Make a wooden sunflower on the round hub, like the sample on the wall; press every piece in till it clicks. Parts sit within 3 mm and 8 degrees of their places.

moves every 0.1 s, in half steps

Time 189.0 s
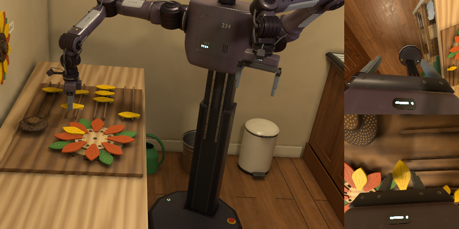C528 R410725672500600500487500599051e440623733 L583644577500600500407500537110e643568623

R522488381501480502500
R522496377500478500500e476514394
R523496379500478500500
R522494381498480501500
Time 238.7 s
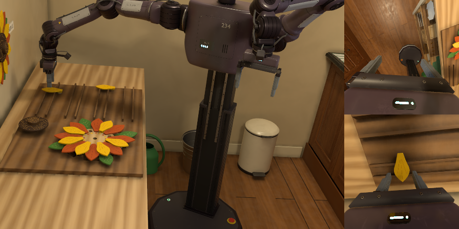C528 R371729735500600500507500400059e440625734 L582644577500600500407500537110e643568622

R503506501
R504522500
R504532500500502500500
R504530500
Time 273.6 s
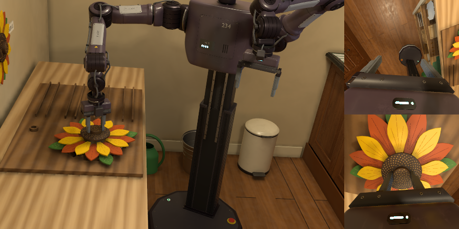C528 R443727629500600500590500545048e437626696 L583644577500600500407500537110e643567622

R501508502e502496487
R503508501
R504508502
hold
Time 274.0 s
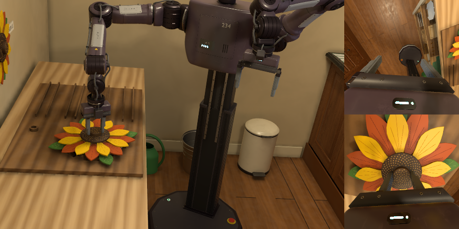C528 R443730629500600500590500544048e437626695 L582644577500600500407500537110e643567622

R503500501
R503498501
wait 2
R503506501
R503512501
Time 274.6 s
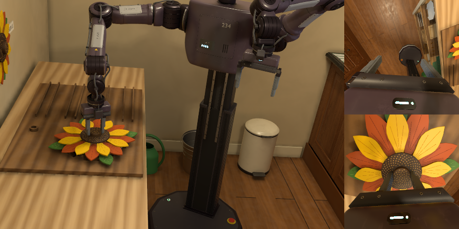C528 R443730629500600500590500545048e437626694 L583644577500600500407500537110e643567622

R503524501
R503532501
R504532502
hold
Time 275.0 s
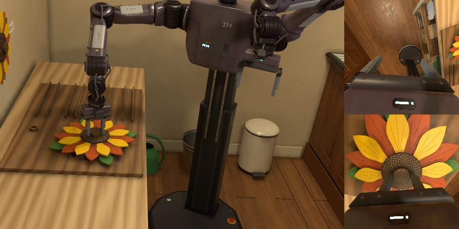C528 R443731629499600500589501545048e437626693 L583644577500600500407500537110e643567622

hold
hold
R504514502
R504502502499500498510
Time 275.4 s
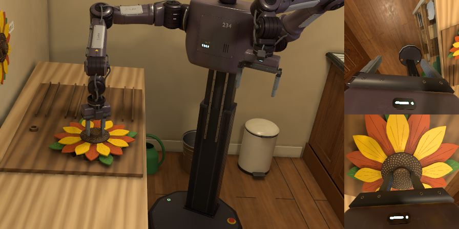C528 R443731629499600500589501545048e437626693 L583644577500600500407500537110e643567622

R504498502499500498508
hold
hold
hold
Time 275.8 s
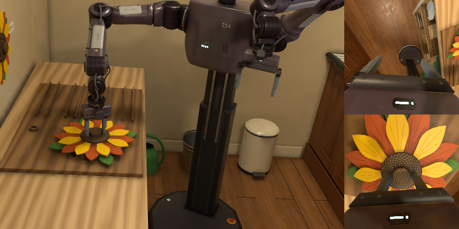C528 R444731629500600500589500545058e437626694 L583644576500600500407500537110e643567622

hold
R501496502500500500540
R501476502500500500540
R503452501500500500540
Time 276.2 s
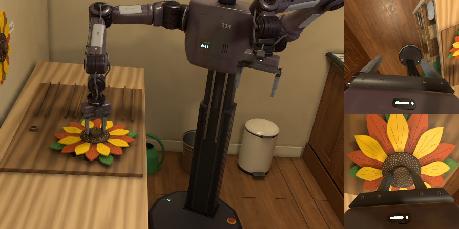C528 R443727629500600500589500545056e437626695 L582644576500600500407500537110e643567622

R511430503500500500540
R521416504500500500540
R537416504500500500540e500472504 Le494502497
R551428505502500499527e501462495
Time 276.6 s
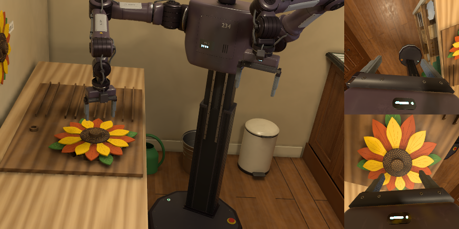C528 R449710629500600499589500545096e436620699 L583644577500600500407500537110e643567622

R556442505e503458489
R555456503e506458483
R548466503e506466483
R539470503e505472485
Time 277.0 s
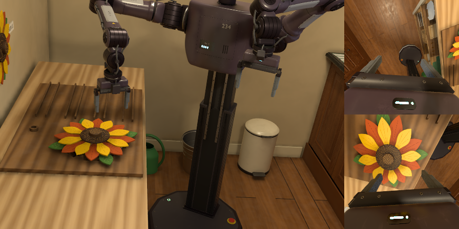C528 R460701630500600500589500545110e437612698 L583644576500600500407500537110e643568623

R531478506e505476488
R521486504e505484488
R511492503
hold
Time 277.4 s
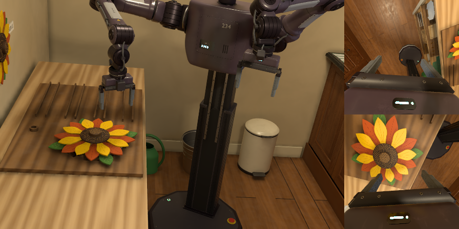C528 R463698630500600500589500545110e438608697 L583644577500600500407500537110e643568623

hold
hold
hold
hold
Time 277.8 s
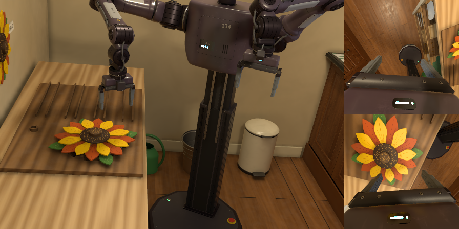C528 R463698630500600500589500545110e438608697 L583644576500600500407500537110e643568623

hold
hold
hold
hold
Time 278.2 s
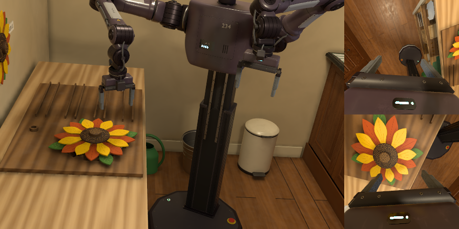C528 R463698630500600500589500545110e438608697 L583644577500600500407500537110e643568623

done
